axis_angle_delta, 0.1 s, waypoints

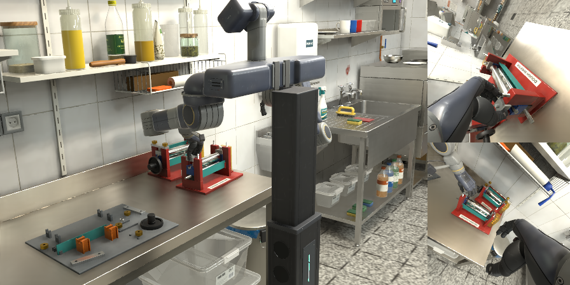R 282 -463 361, 0 0 -100, 100 1 0, 70, tips 15 4 124, 24 89 126, 6 89 125, -10 41 65, -22 39 59. L 559 -224 171, 37 2 -93, -2 100 1, 24, tips 17 -28 125, 21 -67 127, 3 -67 129, -12 -74 122, -28 -76 109. Base. Camera -834 1202 768, 64 -72 -26, -75 -66 -3

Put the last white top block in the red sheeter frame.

right position: 0.0 -0.1 0.0; rotation: -0.84 -0.53 0.06 0.1; gripper: 7.1; thumb: 0.0 0.0 0.0; ring: 0.0 0.0 -0.1; little: 0.0 0.0 0.0
left position: 0.0 0.1 -2.2; rotation: 0.71 -0.07 -0.70 0.7; gripper: 0.9; thumb: 0.1 -2.3 -0.7; index: 0.0 1.3 -0.3; middle: 0.1 0.8 -0.2; little: 0.1 0.0 0.0
base: 0.0 -0.1 0.0
